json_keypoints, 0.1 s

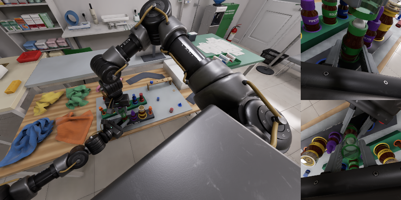R 462 -96 144, 0 0 -100, 46 89 0, 35. L 460 -93 52, 36 -88 -31, -92 -38 0, 37. Base. Head -36 51. Camera 112 -44 636, 51 -37 -78, -59 -81 0
{"right": {"points": [462.3, -96.0, 263.8, 449.5, -120.0, 143.7, 474.5, -71.1, 143.8]}, "left": {"points": [416.5, 12.9, 89.3, 434.0, -103.4, 52.4, 486.5, -81.6, 52.4]}, "base": [0.0, 0.0, 0.000], "head": [-0.627, 0.890]}

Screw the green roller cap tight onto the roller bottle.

{"right": {"points": [461.8, -96.7, 259.6, 452.2, -116.6, 139.6, 472.4, -77.1, 139.6]}, "left": {"points": [416.4, 12.8, 89.3, 439.2, -101.4, 52.5, 481.4, -83.8, 52.4]}, "base": [0.1, 0.0, 0.000]}
